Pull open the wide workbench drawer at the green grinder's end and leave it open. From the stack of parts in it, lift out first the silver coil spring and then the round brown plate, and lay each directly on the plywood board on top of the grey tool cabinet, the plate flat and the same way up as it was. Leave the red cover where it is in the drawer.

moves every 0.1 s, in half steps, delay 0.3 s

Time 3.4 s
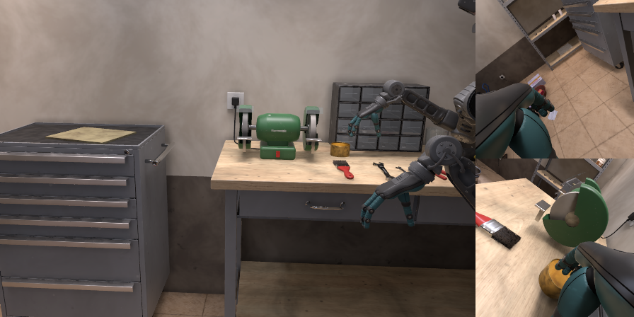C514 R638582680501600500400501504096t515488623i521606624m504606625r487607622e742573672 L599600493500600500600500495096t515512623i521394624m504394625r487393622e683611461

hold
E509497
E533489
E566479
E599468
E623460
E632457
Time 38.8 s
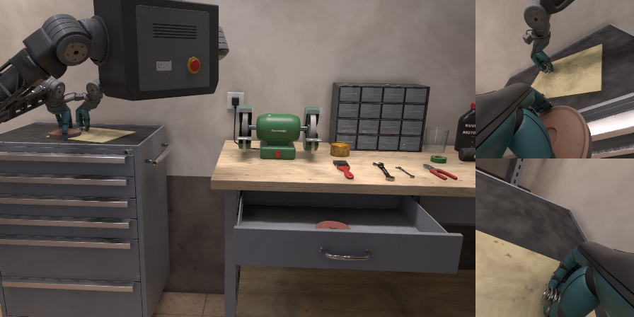C514 R324588713500600500421500561018t514530624i521563625m504564625r488559622e426523666 L340573628501599512526511404096t516517620i521395624m504395626r487399622e327540511

Rt501512497i500492498
Rt500504499i500497499m500499499
Rt500499500i500501500m500501500r500501500
Rt500497500i500503500m500503500r500503500 Li499518504r501506501
Rt500496500i500505500m500505500r500506500
Rt501491500i500509500m500508500r500513500
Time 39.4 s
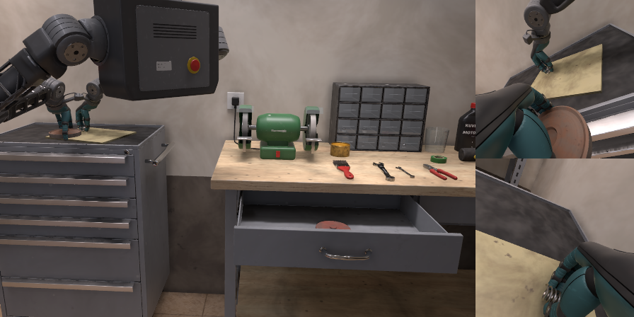C514 R324588713500600500421500561019t514530624i521563625m504565625r488559622e426523666 L340573628501599512526511404096t516517620i521395624m504395626r487399622e327540511

Rt501493500i500507500m500506500
hold
hold
hold
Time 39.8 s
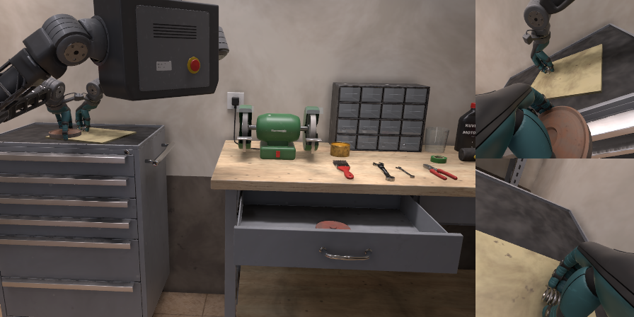C514 R324588713500600500421500561030t514525624i521569625m504570625r488567622e426523666 L340573628501599512526511404096t516517620i522395624m504395626r488399622e327540511

hold
hold
hold
hold
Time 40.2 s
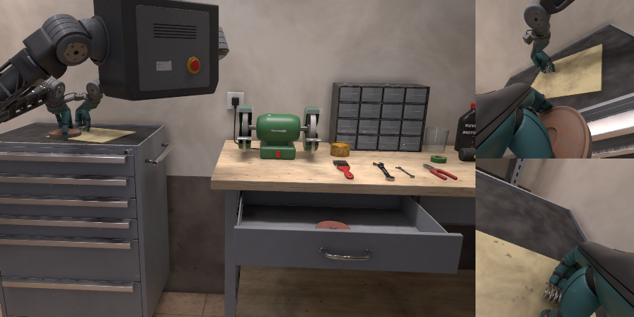C514 R324588713500600500421500561038t515520624i521573625m504574625r488573622e426523666 L340573628501599512526511404096t516517620i522395624m504395626r488399622e327540511

hold
hold
hold
hold
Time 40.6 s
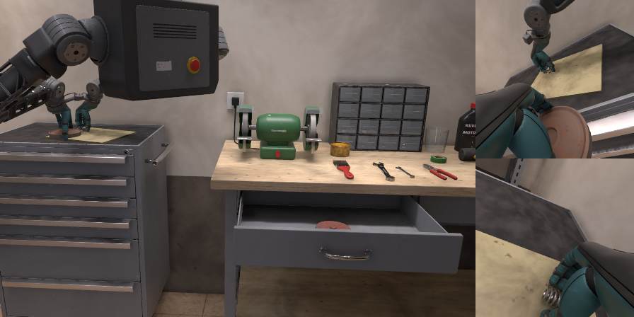C514 R324588713500600500421500561038t515520624i521573625m504574625r488573622e426523666 L340573628501599512526511404096t516517620i522395624m504395626r488399622e327540511

hold
hold
hold
hold
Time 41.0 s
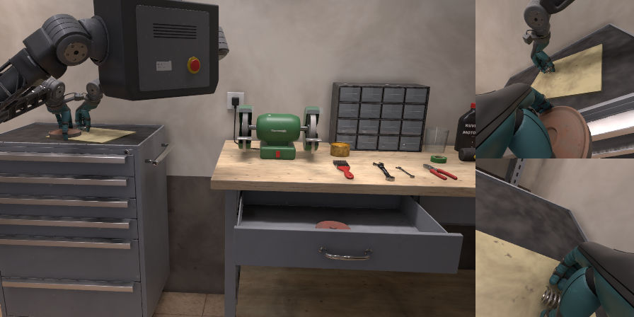C514 R324588713500600500421500561038t515520624i521573625m504574625r488573622e426523666 L340573628501599512526511404096t516517620i522395624m504395626r488399622e327540511

hold
hold
R500470500 L502496519
R503440501 L506494541498502501500
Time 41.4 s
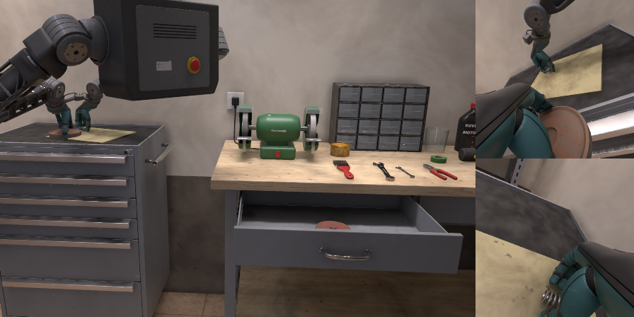C514 R324588713500600500421500561038t515520624i521573625m504574625r488573622e426523666 L340573628501599512526511404096t516517620i522395624m504395626r488399622e327540511

R519418507 L511492566497504499500
R541416507500502500500 L513490578496506500500
R574440507500506500500 L515490588496506500500
R598466511500508500500 L516490594496506500500
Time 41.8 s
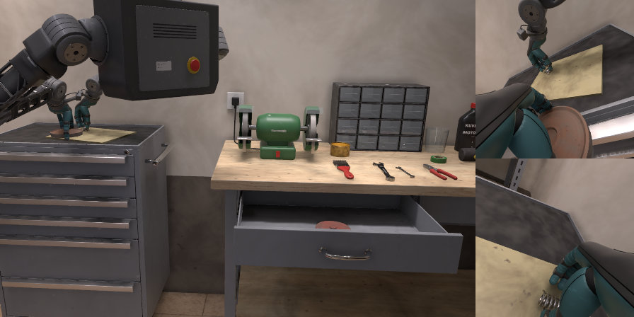C514 R324582713500600500421500561038t515520624i521573625m504574625r488573622e428522668 L341573632501599511526510404096t516517620i522395624m504395626r488399622e328541515

R612484513499508498500e613514546 L517492596496506500500
R612488511499508498500e611506538 L517490596497506499500
R610490512497508499500e609502528 L514492595497504499500
R612492511497508499500 L515498592497504499500
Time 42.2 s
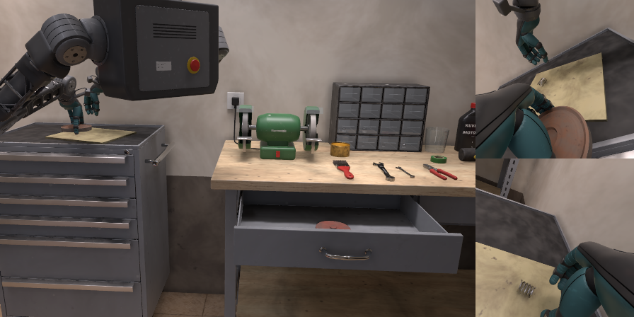C514 R338568714499600501423499564038t515520624i521573625m504574625r488573622e446524678 L344572650503600507522507403096t516517620i522395624m504395626r488399622e330543535

R612492511499508498500 L513510583498504501500
R612492511500508500500 L511520570498504501500
R610490512498508501500 L508534554
R610490512497508499500 L507542543
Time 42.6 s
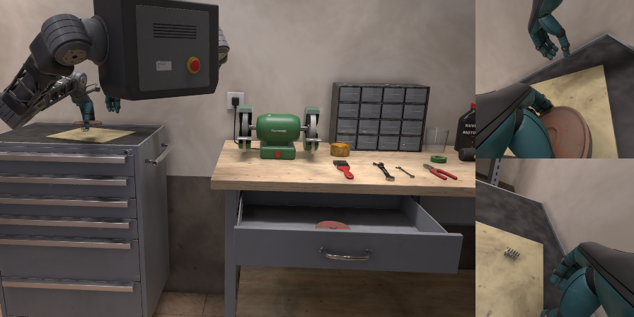C514 R362566717500600500427499569038t515520624i521573625m504574625r488573622e470525684 L348571670504600504518503402096t516517620i522395624m504395626r488399622e335539556

R609490510499508498500 L503540530
R609490510499508498500 L501528520
R607490511499508498500 L501512511
R603490511500506500500
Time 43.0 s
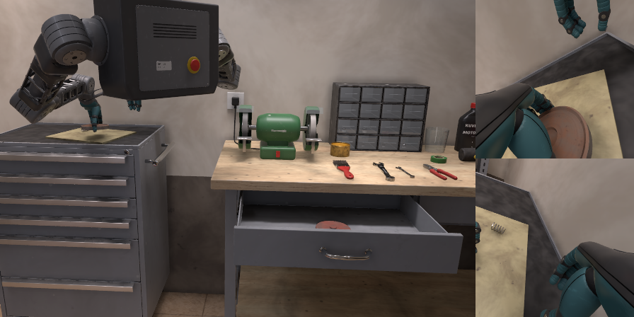C514 R386563719499600500432499573038t515520624i521573625m504574625r488573622e493521685 L351579683504600503516502401096t516517620i522395624m505395626r488399622e342537567

R584492509500506500500
R561494507
R529496504
hold
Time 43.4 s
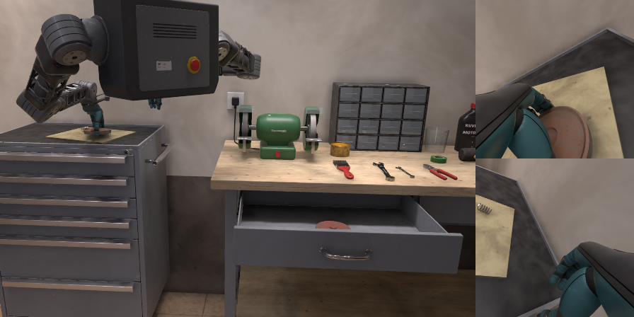C514 R409561721500600501436499577038t515520624i521573625m504574625r488573622e514510681 L351583686504600503516503401096t516517620i522395624m505395626r488399622e345538570

R500500500
hold
L500498500
L498502501
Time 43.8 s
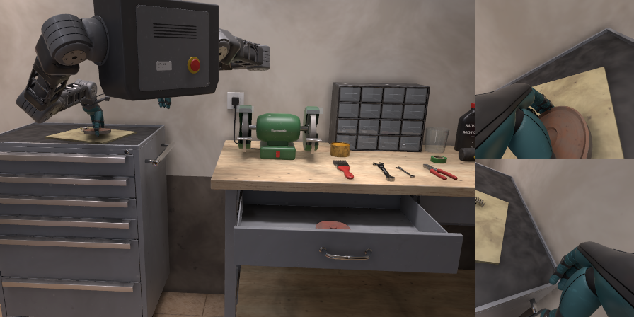C514 R417560721500600500437500578038t515520624i521573625m504574625r488573622e521503679 L351583686504600503516503401096t516517620i522395624m505395626r488399622e345538570

L498506501
L500508500
L500508500
L498508501
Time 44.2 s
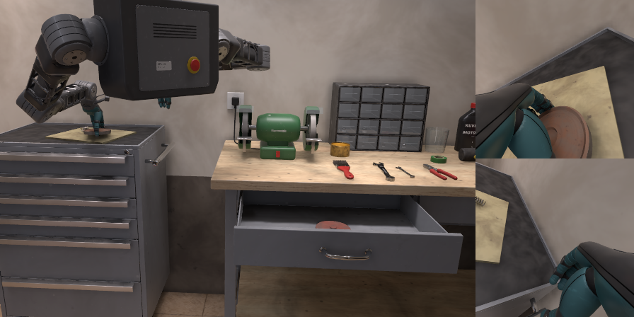C514 R417560721500600500437500578038t515520624i521573625m504574625r488573622e521503679 L351583686504600503516503401096t516517620i522395624m505395626r488399622e345538570

L498508501
L501508502
L500496500
hold
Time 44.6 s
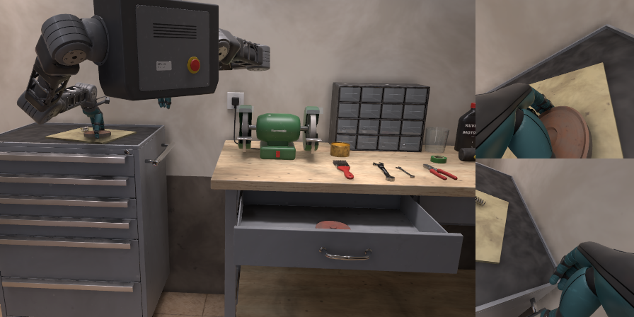C514 R417560721500600500437500578038t515520624i521573625m504574625r488573622e521503679 L351586686504600504516503401096t516517620i522395624m505395626r488399622e346538569

hold
Li498518503r501505501
hold
hold
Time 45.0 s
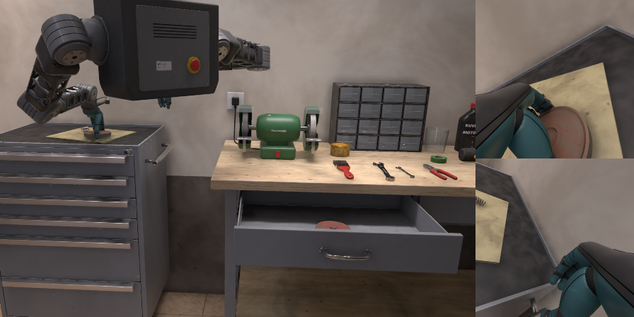C514 R417560721500600500437500578038t515520624i521573625m504574625r488573622e521503679 L351586686504600504516503401096t516517620i522395624m504395626r488399622e346539569

L498500501t497489503i498514503m501509501r501504501
Lt499496502i499506502m500504501r500502500
L500500500t500501500i500499500m500499500r500499500
Lt500502498i500497499m500497498r500497500
Lt500503498i500496499m500495497r500495499
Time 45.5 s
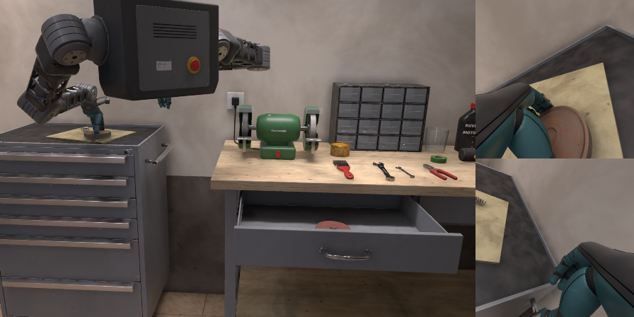C514 R417560721500600500437500578038t515520624i521573625m504574625r488573622e521503679 L351586686504600504516503401096t516518620i521396624m505395626r488399623e346539569

Lt500509494i500485492m500488493r500486493
Lt501508495i500488493
Lt499501499i500493495r500490494
Lt499497501m500498498
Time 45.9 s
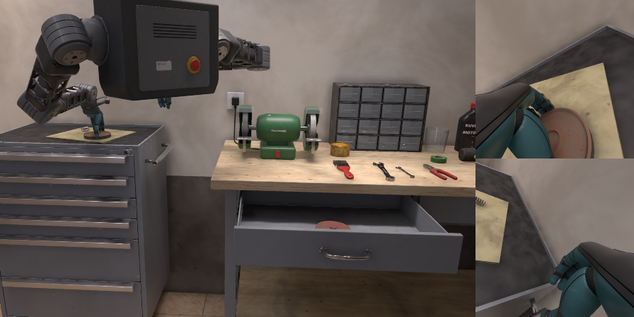C514 R417560721500600500437500578038t515520624i521573625m504574625r488573622e521503679 L351585686504600504516503401096t516521618i521393623m504392624r488396622e346539569

hold
hold
L500476500i500501500r500499500
L500448500
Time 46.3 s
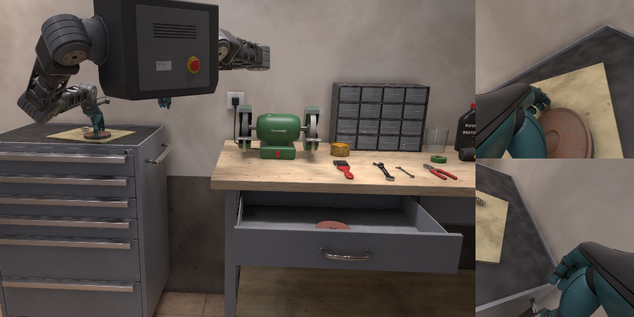C514 R417560721500600500437500578038t515520624i521573625m504574625r488573622e521503679 L351586686504600503516503401096t515525616i521382617m504382618r488382615e346539569

L501422493
L506414480
L513420454
L518434431
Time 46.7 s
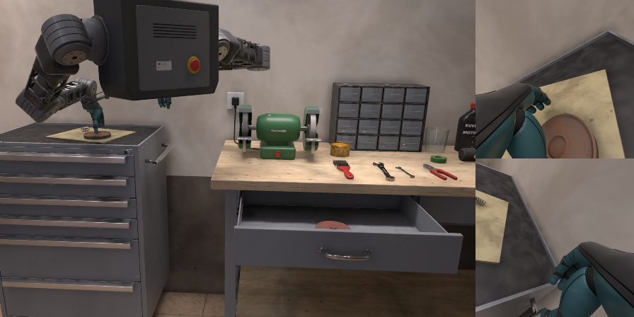C514 R417560721500600500437500578038t515520624i521573625m504574625r488573622e521503679 L351578686504600504516503401096t515524616i521383617m504382618r488381615e344537570

L521448419
L521456419e468506447
L517466434e475502457
L513476454e484500470
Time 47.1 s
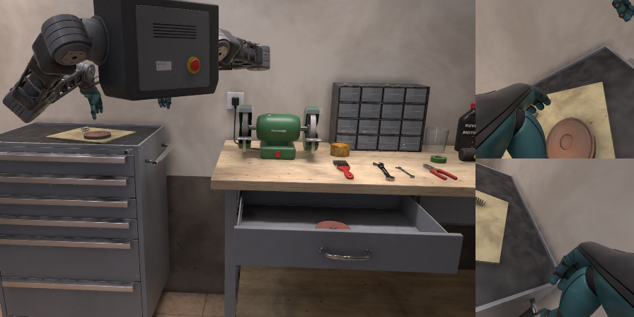C514 R417560721500600500437500578038t515520624i521573625m504574625r488573622e521503679 L353562674503600504516504401096t515525616i521383617m504382618r488381615e338536563

L509490476
L503498492
hold
hold
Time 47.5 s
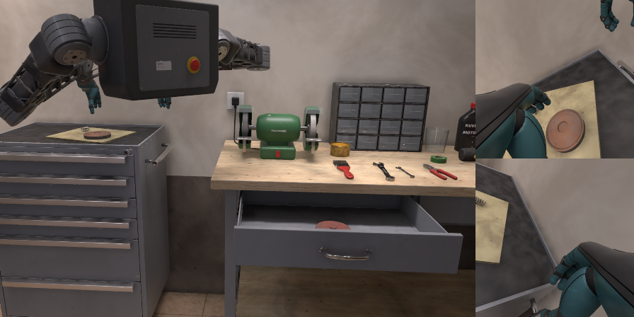C514 R417560721500600500437500578038t515520624i521573625m504574625r488573622e521503679 L357555662503600504516504401096t515525616i521383617m504382618r488381615e333538554

hold
hold
hold
hold
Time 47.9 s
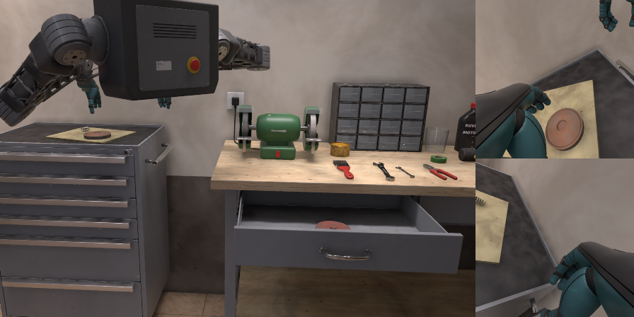C514 R417560721500600500437500578038t515520624i521573625m504574625r488573622e521503679 L357556661504600503516503401096t515525616i521383617m504382618r488381615e333538553

hold
hold
hold
hold
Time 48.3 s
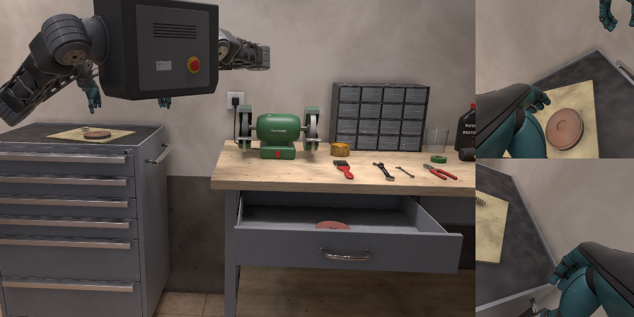C514 R417560721500600500437500578038t515520624i521573625m504574625r488573622e521503679 L357556661504600503516503401096t515525616i521383617m504382618r488381615e333538553

hold
hold
hold
hold
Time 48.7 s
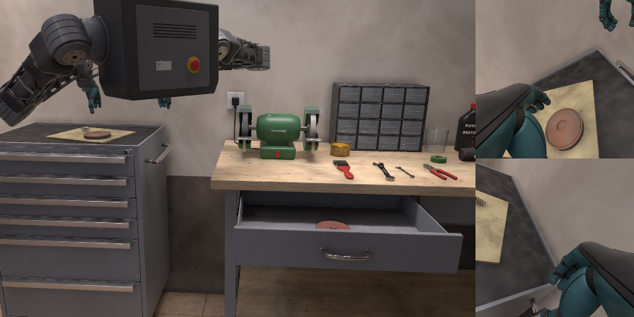C514 R417560721500600500437500578038t515520624i521573625m504574625r488573622e521503679 L357556661504600503516503401096t515525616i521383617m504382618r488381615e333538553

done
